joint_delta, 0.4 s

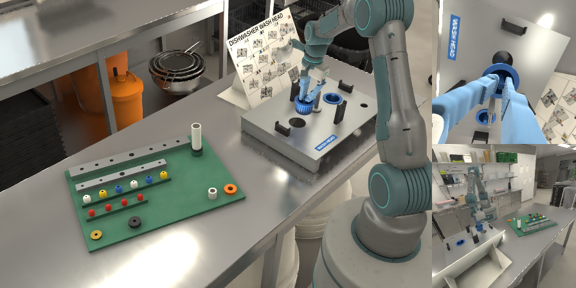R joints 14 35 93 3 48 55, 616 -133 163, 6 2 -100, 94 33 7, 12. Torso joints 278. Base. Camera -444 703 1041, 70 -32 -64, -42 -91 1

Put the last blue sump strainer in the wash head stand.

R474501544493453530488 B500500500
